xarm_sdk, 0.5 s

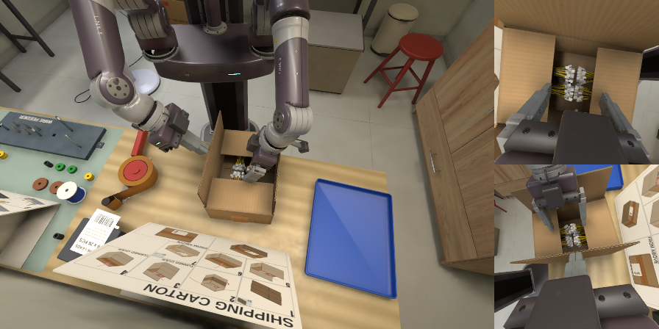R 500 -10 201, 8 60 -80, 99 -17 -2, 0. L 499 119 115, -7 -36 -93, -98 19 0, 94. Base. Camera 813 103 680, -48 0 -88, 3 100 -1
right.set_servo_cartesian([500.3, -10.1, 201.2, -178.6, -36.9, 79.6])
right.set_gripper_position(0)
left.set_servo_cartesian([498.6, 119.0, 115.0, 179.8, -21.6, -101.1])
left.set_gripper_position(850)
base.move(0.0, 0.0, 0.0)

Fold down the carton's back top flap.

right.set_servo_cartesian([508.9, 36.6, 184.5, -179.5, -33.3, 79.9])
right.set_gripper_position(45)
left.set_servo_cartesian([498.2, 118.7, 113.9, 179.9, -21.7, -101.1])
base.move(0.1, 0.2, 0.0)
